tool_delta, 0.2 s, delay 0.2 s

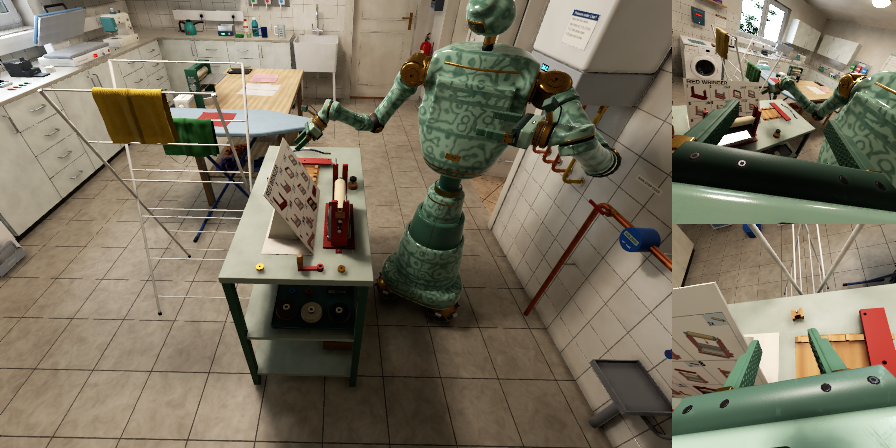R -156 627 1300, -71 70 -13, -15 3 99, 60. L 435 340 862, -75 7 66, 65 -9 75, 110. Base. Camera 834, 1 64 77, 100 -2 0

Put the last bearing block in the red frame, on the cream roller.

R490533593500504497500 L500500500 B500500500
